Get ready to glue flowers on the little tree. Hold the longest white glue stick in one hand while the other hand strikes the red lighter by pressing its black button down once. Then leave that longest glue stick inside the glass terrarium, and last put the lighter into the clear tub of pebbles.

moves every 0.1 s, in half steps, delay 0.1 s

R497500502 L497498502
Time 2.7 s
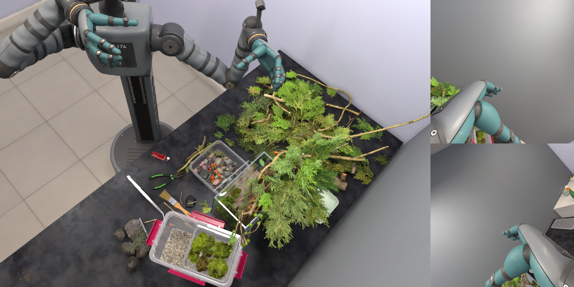C562 R457647398598502478479491403096t515488623i521606624m504606625r487607622l472604602e367686408 L544681403453495412412503547096t515512623i521394624m504394625r487393622l472396602e534750456

Lm500502500
Li498500500m500519499r500511501l500502501
Li496500500m500544485r500542494l502524507
Li495500500m501554462r502563467l506554496
Lm502539457r503549448l507560468
Li498500500m502516470l505537455
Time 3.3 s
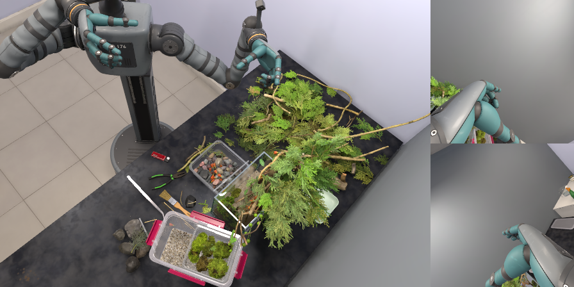C562 R457647398598502478479491403096t515488623i521606624m504606625r487607622l472604602e367686408 L544680403453495412412502547076t515512623i517395624m505448598r489451601l476439605e534750456

Lm501504488r501503481l501510466
Lm500501494
Lm500500496r500500498l500498495
Lm500500497r500499496l501499497
Ri501500500r500489501l500498501
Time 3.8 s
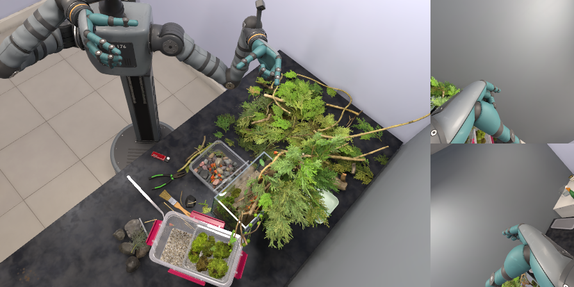C562 R457647398598502478479491403096t515488623i521606624m504606625r487607622l472604602e367686408 L544680403453495412412502547072t515512623i515394624m506456575r490460569l478461561e534750456

Ri502500500m501500500r500458494l502476507 Lr500500498
Ri502500500m502500500r502437467l506446496 Lr500500499
Rm502500500r503451448l507440468
Rl505463455
Rl501490466
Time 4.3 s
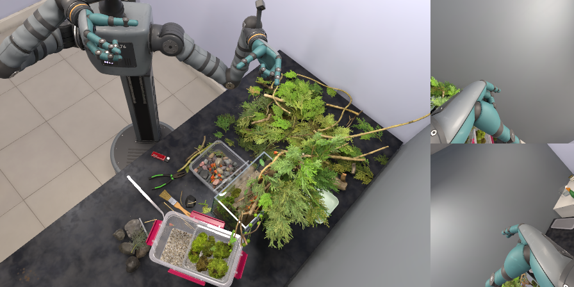C562 R457647398598502478479491403096t515488623i523605624m506606625r490540580l478541585e367686408 L544680403453495412412502547072t515512623i515394624m506456575r490460566l479461560e534750456

Rl500500486
Rr500500498l500502495
Rr500501496l500501497 L497500502
L497502500502500499500
Rr500500498 L495506494503500498500
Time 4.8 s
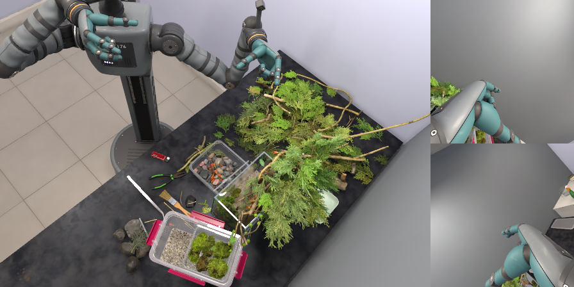C562 R457647398598502478479491403096t515488623i523606624m506606625r490540568l478539560e367686408 L544681403453495412412502547072t515512623i515394624m506456575r490460566l479461560e534750456

Rr500500499 L493512485506502498500
L491518479509502498500e497502492
L489522473512502496500e497502490
L485528468513502494500e497504492
L481534464516502495500e495504494
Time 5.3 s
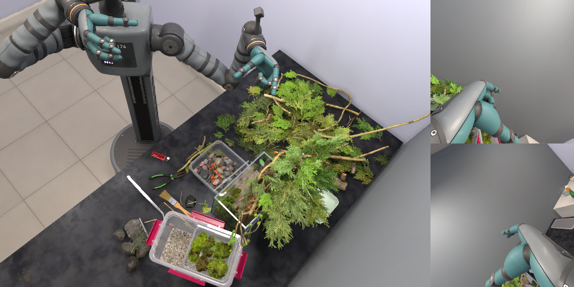C562 R457648398598502478479491403096t515488623i523606624m506606625r490540566l478539560e367686408 L542686397451504413413501549072t515512623i515394624m506456575r490460566l479461560e533751455

L479540461519502492500e494502489
L475544456521504491500e494504489
L470550452523506490500e494506489
L466556453524506489500e493506488
L461562454526508487500e490508487
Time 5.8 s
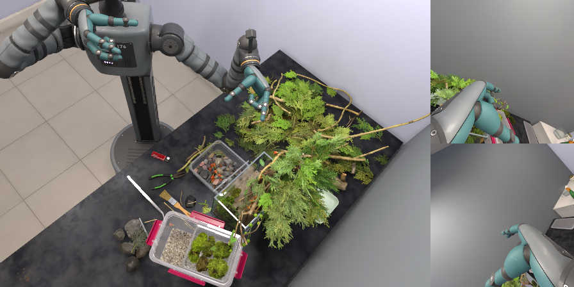C562 R457648398598502478479491403096t515488623i523606624m506606625r490540566l478539560e367686408 L536699384449525418415498552072t515512623i515394624m506456575r490460566l479461560e532752453

L456566454526508484500e489508486
L451570455528510483500e489508486
L446574458529512482500e490508485
L442576462529512479500e489508483
L435580467528514478500e486510483
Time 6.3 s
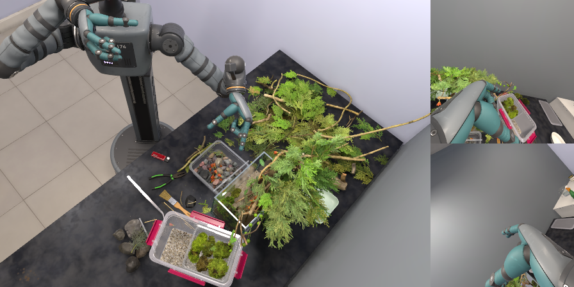C562 R457648398598502478479491403096t515488623i523606624m506606625r490540566l478539560e367686408 L523720372448553433420496559072t515512623i515394624m506456575r490460566l479461560e529755449

L433580474527516476500e485510484
L430582479527518473500e485510484
L429580485526520472500e484508482
L427580492525522470500e484510482
L425580498525522470500e482510481
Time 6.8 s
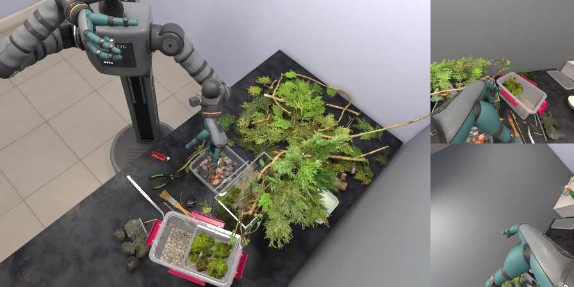C562 R457647398598502478479491403096t515488623i523606624m506606625r490540566l478539560e367686408 L505744366455579459430498571072t515512623i515394624m506456575r490460566l479461560e525757445

L424576507522524470500e481510482
L424572514521526468500e480510485
L427570520518526468500
L429568523516528469500
L433564528515528468500
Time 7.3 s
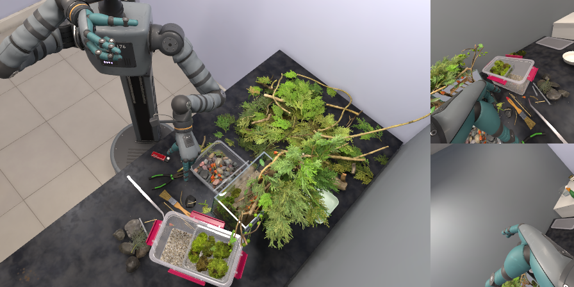C562 R457647398598502478479491403096t515488623i523606624m506606625r490540566l478539560e367686408 L486766370476596485448501586072t515512623i515394624m506456575r490460566l479461560e520760440

L435558534512528467500
L437552537511530468500
L443548540509530470500e483506485
L447546542508530471500e486504486
R498498504 L452542543506530472500e486504488
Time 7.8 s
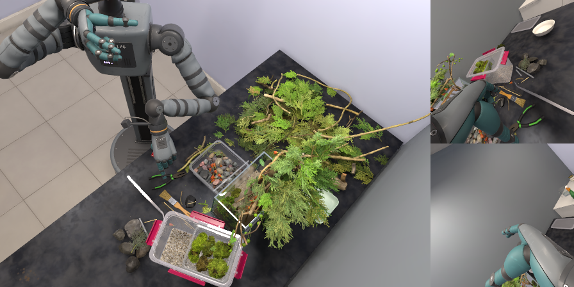C562 R457648398598502478479491403096t515488623i523606624m506606625r490540566l478539560e367686408 L470781379504600498474503597072t515512623i515394624m506456575r490460566l479461560e514762437

L455538543504530473500e484504490
L459534545503530475500e483506491
L464528544501528476500e485504491
L468526543501526479500e485504491
L472524542501526479500e487504493
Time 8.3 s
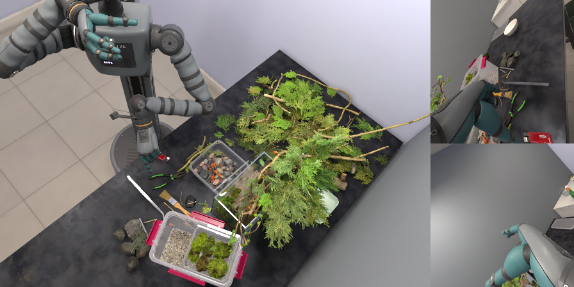C562 R457647398598502478479491403096t515488623i523606624m506606625r490540566l478539560e367686408 L460790391528596496502503600072t515512623i515394624m506456575r490460566l479461560e510764434

L475520540499526480500e488502494
L479516537499524483500e491502495
L482516535499520486500e491502495
L486514531499518486500e492502493
L490510529498518488500e493500495
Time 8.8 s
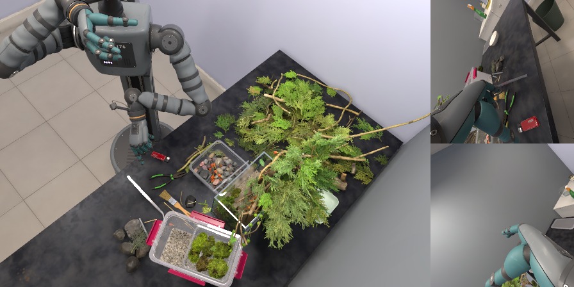C562 R457647398598502478479491403096t515488623i523606624m506606625r490540566l478539560e367686408 L455795400542590488525502597072t515512623i515394624m506456575r490460566l479461560e507765433

L490508526498516491500e495500497
L490508523498514491500e495500497
L493506521499510493500
L497504515499508493500
L497504512499506496500
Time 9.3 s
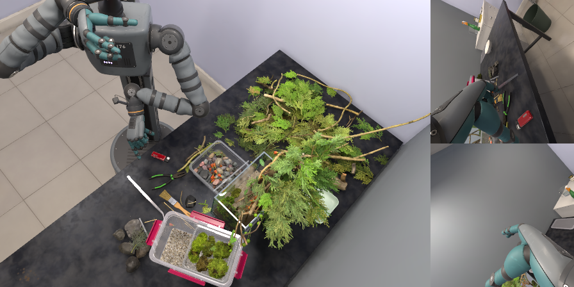C562 R457647398598502478479491403096t515488623i523606624m506606625r490540566l478539560e367686408 L453797406547586480537500593072t515512623i515394624m506456575r490460566l479461560e505765432

L498502507500504497500
hold
L500500503
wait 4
L500498503
hold
hold
hold
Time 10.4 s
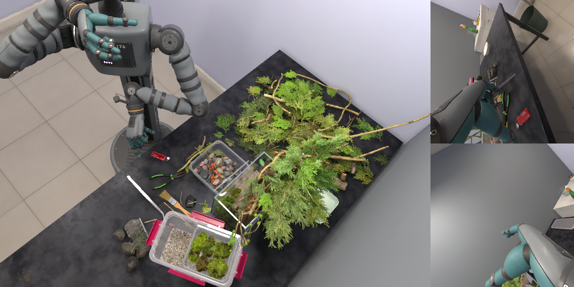C562 R457647398598502478479491403096t515488623i523606624m506606625r490540566l478539560e367686408 L453798407549585479540500592072t515512623i515394624m506456575r490460566l479461560e505765432

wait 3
L513514500t500495501i500505501
L526530497t500489502i500510502
L536540497t500488501i500512501
L537542496498500501500t500488500i500513500
L535540495t500490500i500511500
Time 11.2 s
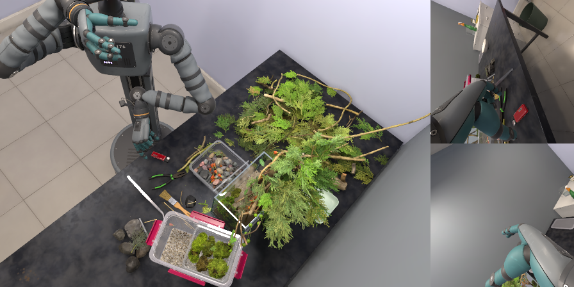C562 R457647398598502478479491403096t515488623i523606624m506606625r490540566l478539560e367686408 L458805406549585479540500592054t515500625i515407626m506456575r490460566l479461560e510764435

L526534497t500489500i500512500
L517530499500498500500t500497500i500501500
L510528500t500490499i500510499m500500498r500500499l500500499
L506524501t499500500i500502500m500500499e502498499
L501520502t500497500i500504500m500500501
